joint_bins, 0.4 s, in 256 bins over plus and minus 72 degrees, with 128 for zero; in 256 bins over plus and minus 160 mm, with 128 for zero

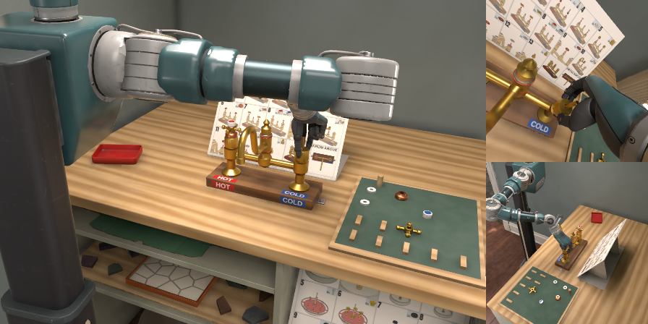R joints 69 89 -88 117 49 -49 56, 465 -383 1004, -1 -1 -100, 98 -19 -1, 30, tips 15 24 124, 24 70 125, 6 69 125, -10 41 57, -22 41 51. Torso joints 805. Base. Camera -636 -498 1512, 87 22 -45, 25 -97 2

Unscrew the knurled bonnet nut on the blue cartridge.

126 129 131 113 188 146 34 42 128 128 128 128 128 128 128 128 128 128 129 127 127 129 128 128 128 128 128
